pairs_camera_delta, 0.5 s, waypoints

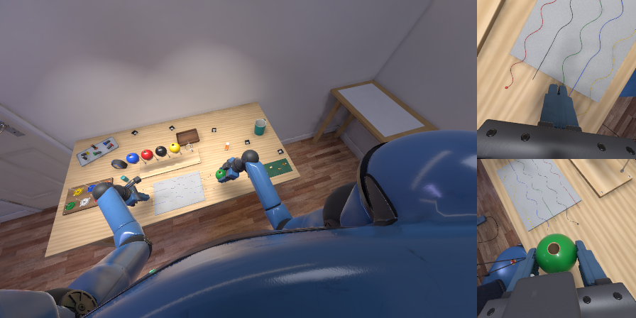R -87 83 833, -61 38 69, 6 -85 52, 59. L -501 209 860, 24 34 91, 60 68 -41, 2. Base. Camera 1704, 0 -53 -85

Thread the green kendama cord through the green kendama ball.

R: position x=+0 y=+0 z=+0 grip=-10 | L: position x=+85 y=-66 z=-54 rotation rx=+8.0 ry=+8.3 rz=-6.3 grip=-2 | base forward=+0 left=+0 turn_left=+0.0
